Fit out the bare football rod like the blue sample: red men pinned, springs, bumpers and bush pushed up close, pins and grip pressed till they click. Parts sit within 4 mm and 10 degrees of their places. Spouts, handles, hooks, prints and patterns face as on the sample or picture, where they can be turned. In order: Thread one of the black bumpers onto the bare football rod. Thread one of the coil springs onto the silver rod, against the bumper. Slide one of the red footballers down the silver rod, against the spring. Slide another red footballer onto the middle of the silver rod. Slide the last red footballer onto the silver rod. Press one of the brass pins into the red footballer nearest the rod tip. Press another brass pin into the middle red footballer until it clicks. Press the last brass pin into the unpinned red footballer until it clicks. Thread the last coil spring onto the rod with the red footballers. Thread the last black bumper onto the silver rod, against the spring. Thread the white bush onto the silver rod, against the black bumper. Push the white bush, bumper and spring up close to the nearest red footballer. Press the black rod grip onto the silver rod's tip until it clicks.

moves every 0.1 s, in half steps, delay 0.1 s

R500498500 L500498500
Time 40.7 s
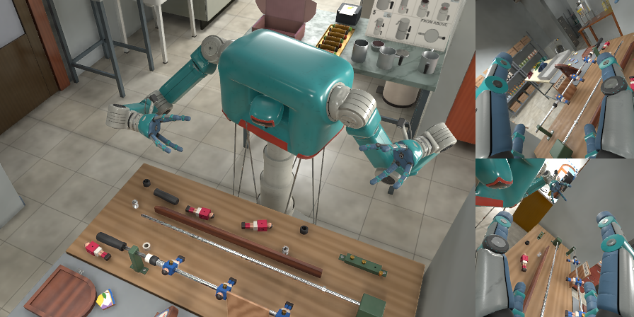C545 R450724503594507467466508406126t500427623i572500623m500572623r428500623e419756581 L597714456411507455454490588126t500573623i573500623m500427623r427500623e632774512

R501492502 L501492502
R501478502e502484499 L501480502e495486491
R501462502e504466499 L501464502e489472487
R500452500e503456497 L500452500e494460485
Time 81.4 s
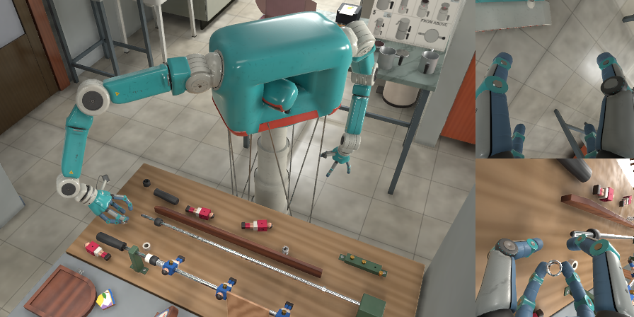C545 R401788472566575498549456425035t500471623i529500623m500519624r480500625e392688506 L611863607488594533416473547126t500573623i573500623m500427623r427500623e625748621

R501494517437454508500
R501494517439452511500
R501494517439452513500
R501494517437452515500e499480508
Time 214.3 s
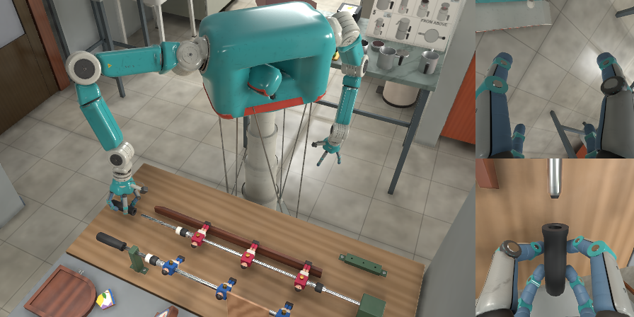C545 R399791483490597476407483469035t500477622i525500622m500525621r477500622e385674520 L603863624490594533419473552126t500573623i573500623m500427623r427500623e618748637

R510500496
R520500490
R526500487
R529500487
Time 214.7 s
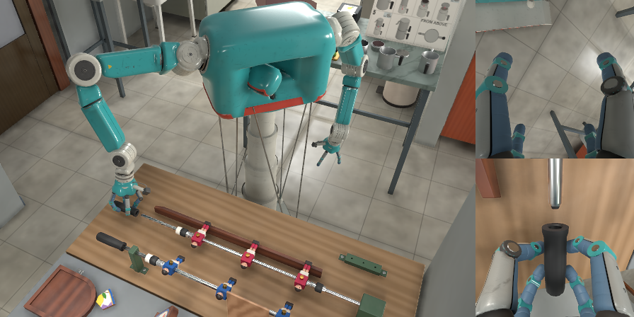C545 R403792481490597477407483469035t500477622i525500622m500525621r477500622e386676518 L603863624490594533419473552126t500573623i573500623m500427623r427500623e618748637

R529500487
R526498487
R530498486e510504478
R533498486e511508477
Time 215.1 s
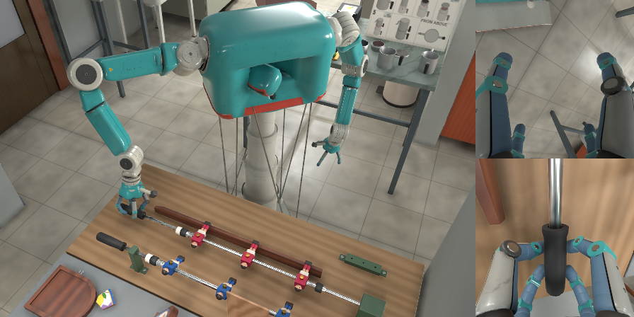C545 R410792477490597476407483469035t500477622i525500622m500525621r477500622e387678515 L603863624490594533419473552126t500573623i573500623m500427623r427500623e618748637

R533498483
R530498486
R523498490
R515498492
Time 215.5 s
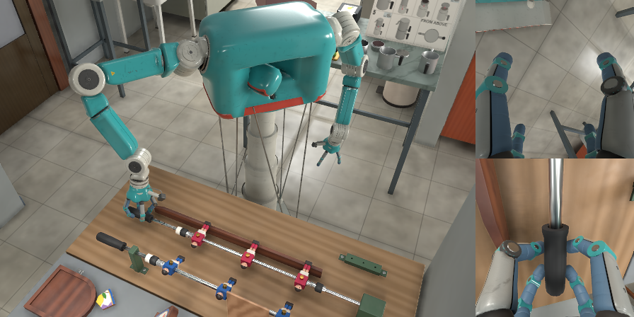C545 R416792475490597477407483469035t500477622i525500622m500525621r477500622e389680511 L603863624490594533419473552126t500573623i573500623m500427623r427500623e618748637

R507498496
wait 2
R500498500
R504498499
R509496498
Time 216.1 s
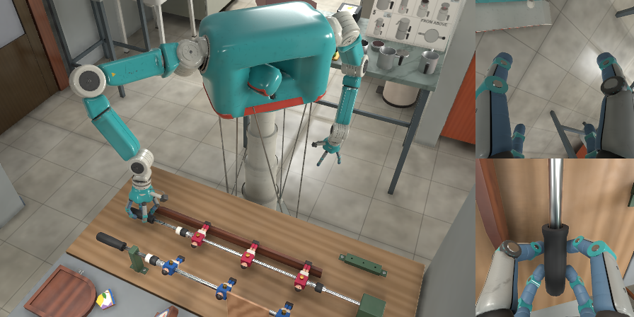C545 R417792474490597477407483469035t500477622i525500622m500525621r477500622e389680510 L603863624490594533419473552126t500573623i573500623m500427623r427500623e618748637

R512496495
R513496494
R517496492
R523496490
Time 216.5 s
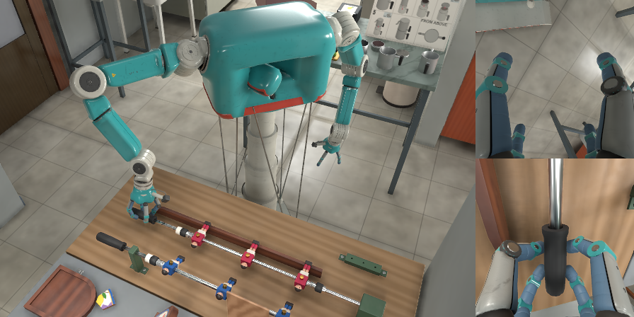C545 R418792474489597477406482469035t500477622i525500622m500525622r476500622e390681509 L603863624490594533419473552126t500573623i573500623m500427623r427500623e618748637

R526494487
R529494487
R529494487
hold
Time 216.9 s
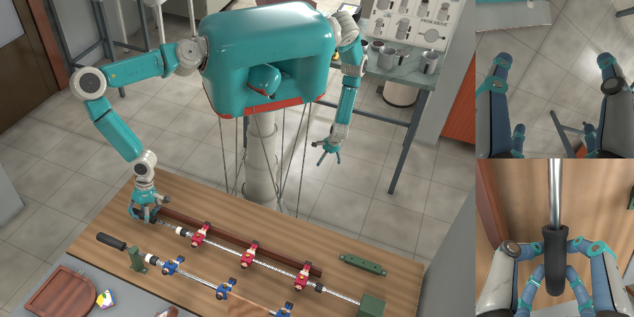C545 R418792474488597478406482470035t500477622i525500622m500525622r476500622e390681509 L603863624490594533419473552126t500573623i573500623m500427623r427500623e618748637

hold
R525494489
R522496491499498496500
R513496494
R504498499
R500498500
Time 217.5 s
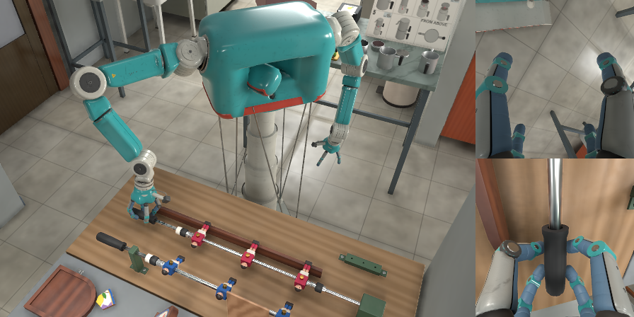C545 R418792474490597477406483469035t500477622i525500622m500525621r477500622e390681509 L603863624490594533419473552126t500573623i573500623m500427623r427500623e618748637

R499498501
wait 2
Rt500514494i480500491m500480491r520500490
Rt500501500i499500500m500499500r501500500
Rt500499500i501500500m500501500r499500500
Rt500498500i502500500m500502500r498500500
Rt500497500i502500500m500503500r497500500
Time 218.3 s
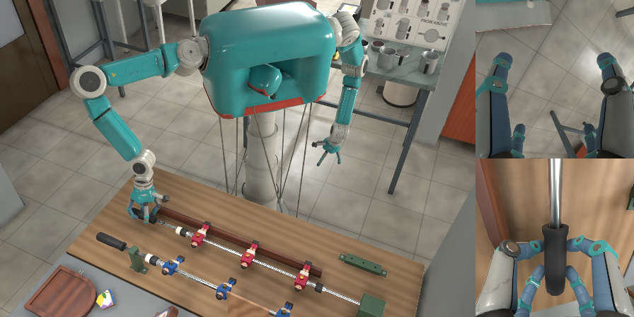C545 R418792474490597477406483469041t500473623i528500622m500528622r473500623e390680510 L603863624490594533419473552126t500573623i573500623m500427623r427500623e618748637

Rt500492500i507500500m500508500r491500500
Rt500481500i519500500m500519501r480500500
Rt500482500i521500500m500519501r481500500
Rt500488500i513500500m500511500r488500500
Rt500496500i504500500m500504500
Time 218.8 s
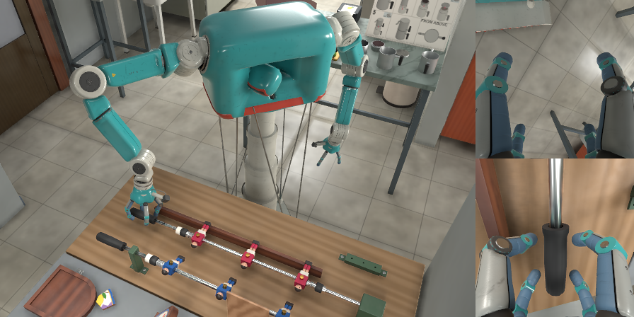C545 R418792474490597477406483469076t500455623i546500623m500545623r456500623e390680510 L603863624490594533419473552126t500573623i573500623m500427623r427500623e618748637

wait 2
Rm500499500
hold
R501492501
R501478504
R502454509
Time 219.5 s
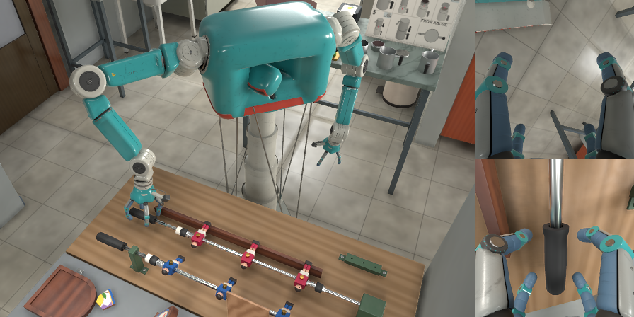C545 R418790474490597477406483469077t500455623i545500623m500545623r455500623e389679511 L603863624490594533419473552126t500573623i573500623m500427623r427500623e618748637

R506428513
R508412515
R506406516
R505418512
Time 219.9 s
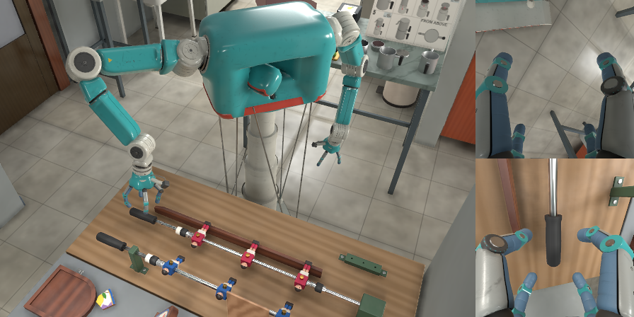C545 R419770478490597477406483469077t500455623i545500623m500545623r455500623e386668521 L603863624490594533419473552126t500573623i573500623m500427623r427500623e618748637

R504444507
R501468504
hold
R500496500
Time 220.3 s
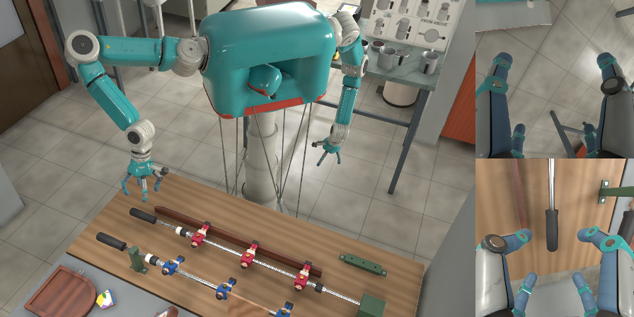C545 R420764479490597477406483469077t500455623i545500623m500545623r455500623e385664527 L603863624490594533419473552126t500573623i573500623m500427623r427500623e618748637

hold
hold
hold
hold
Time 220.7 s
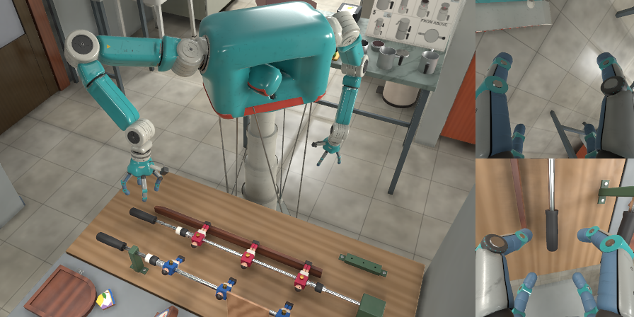C545 R420764479490597477406483469077t500455623i545500623m500545623r455500623e385664527 L603863624490594533419473552126t500573623i573500623m500427623r427500623e618748637

hold
hold
hold
hold
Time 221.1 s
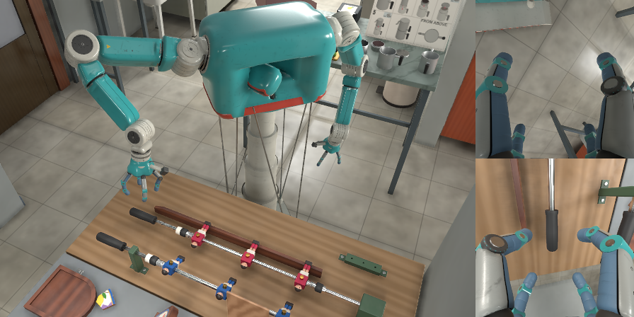C545 R420764479490597477406483469077t500455623i545500623m500545623r455500623e385664527 L603863624490594533419473552126t500573623i573500623m500427623r427500623e618748637

done
